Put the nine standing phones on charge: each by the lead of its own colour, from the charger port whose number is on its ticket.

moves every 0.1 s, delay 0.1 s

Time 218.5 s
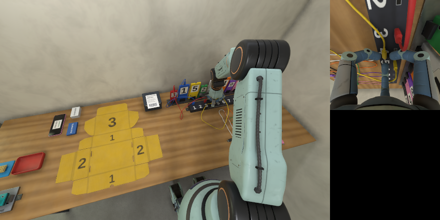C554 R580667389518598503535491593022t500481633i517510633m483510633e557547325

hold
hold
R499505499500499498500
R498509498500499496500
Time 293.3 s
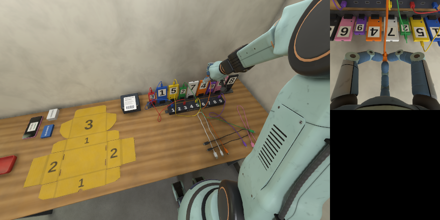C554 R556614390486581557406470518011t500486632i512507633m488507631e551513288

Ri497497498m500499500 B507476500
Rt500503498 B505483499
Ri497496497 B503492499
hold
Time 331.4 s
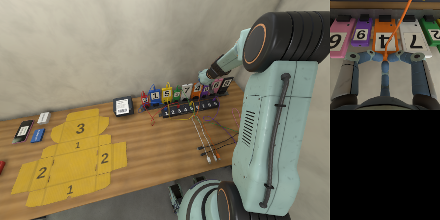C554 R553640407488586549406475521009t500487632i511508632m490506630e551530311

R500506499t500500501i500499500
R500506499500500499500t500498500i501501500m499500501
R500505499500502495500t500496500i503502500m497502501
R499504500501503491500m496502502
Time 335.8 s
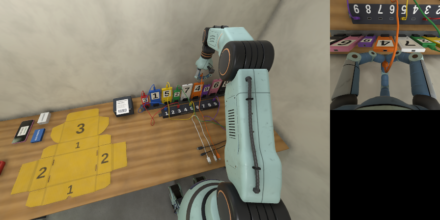C554 R553632409501600497404502528005t500490631i509505630m489506631e549549327

hold
hold
R500507497494501500500
R501515495489501499500
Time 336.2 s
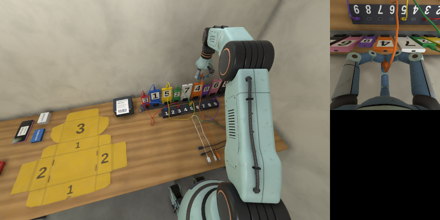C554 R553633408501600494404503528005t500490631i509505630m489506631e549551328

R501516497491501499500t500505497i491496494m512495491
R500511499495501499500i492496495m511496491
R500508499497500499500
R500508500
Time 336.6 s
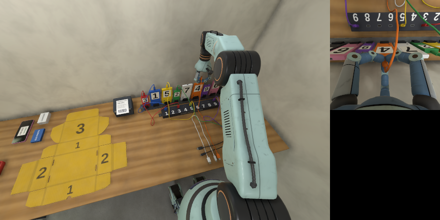C554 R553639407502599484404507529005t500490631i509505630m489506631e549560332

R500507501500500500500
R500508500i491496494m512495491
R500507500t500506497i489496493m513494491
R500506500t500507496i487495491m513494491
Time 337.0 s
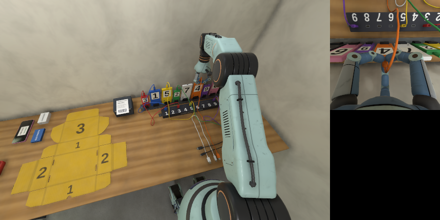C554 R553640407502599484404507529004t500491630i509504630m490506629e549560333

hold
Ri486495491m514493491
R500505500t500509494i484494488m516492488
R500503500499501500500t500513490i479491482m520489482
R500502500499502500500t500514490i478491481m521489481
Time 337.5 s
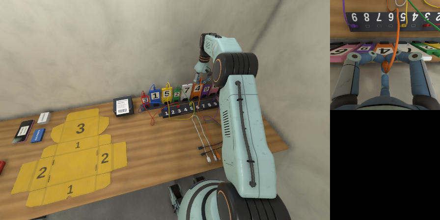C554 R553640407502599484405507530004t500491630i509504630m490506629e549561333

R500504500500502500500
R500506500
R501509500
R501511500m522489482
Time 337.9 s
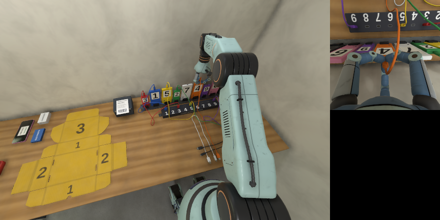C554 R553641407502599484405507531003t500492629i508504629m490506629e549561333

R500509500
hold
hold
R500503500i478491480
R500499500t500510493i482492485m517490487
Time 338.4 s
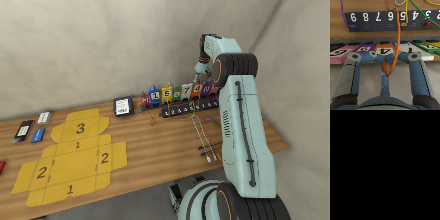C554 R553641407502599485405507531003t500492629i508504629m490506628e549561333

R500498500t500504498i493497496m507496496
Rt500499500i501500500m500500499
Rt500497499i502502499m498501499
Rt500496499i503502499m498502499
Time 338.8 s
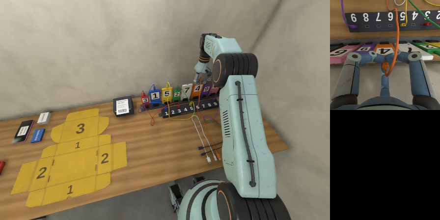C554 R553641407502599484405507531006t500490630i509504630m489507630e549561333

Rm499501499
hold
hold
Rt500498502i502502502m500500502
R500499500501500500500t500497503i503503503m499500503
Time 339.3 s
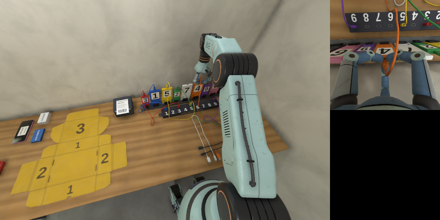C554 R553641407502599484405507531012t500486630i512506630m487508630e549561333

R500499500503499501500t500496503m498501503
R500497501508498501500
R500494501512498501500i501501501
R500491500510498501500
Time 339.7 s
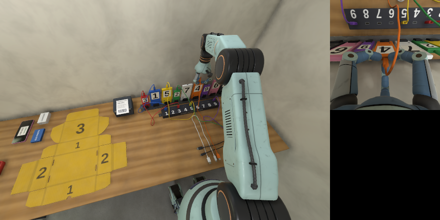C554 R553639408501600497404502529018t500483632i515508632m485509632e549552329

R500490499506499501500t500505500i496498500m503498500
R500494500
Rt500505500i496498500m504498500
Rt500504500i496498500m504498500
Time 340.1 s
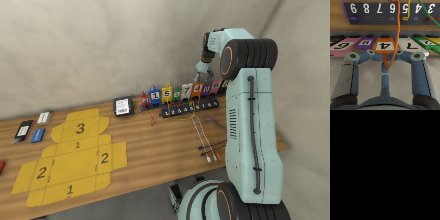C554 R553637408500600500404500528009t500488632i511506633m488507632e549547326

R500501500t500504500i496498500m504498500
R500502500t500504500i499500500m499500500
Rt500503497i494497495m505497496
Rt500510491i484491486m515491487
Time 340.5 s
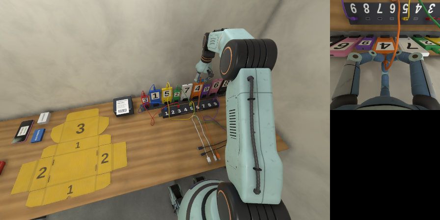C554 R553637408500600500404500528006t500491632i510506633m489507632e549548326

R500503501t500516485i477486476m524486476
Rt500514489i480488481m520488482
R500503500i479488481
R500506500t500516487i477487477m523487478
R500509501t500518485i475486474m525486475
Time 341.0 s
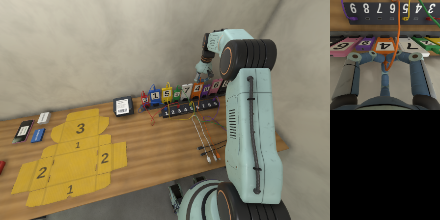C554 R553637408500600500404500528005t500491631i510506632m490506631e549548326

R500513501
R500515501500500500500
R500512501m524485476
R499509501t500514490i480488482m519488483
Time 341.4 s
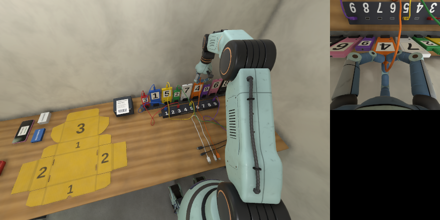C554 R553638408500600501404500528006t500491631i510506632m490507631e549548327

R499508501t500505497i492495495m508495495
R500507501t500499500i500501500m499500500
Rt500497500i502502500m498502500
R500505500t500495500i504503500m496503501
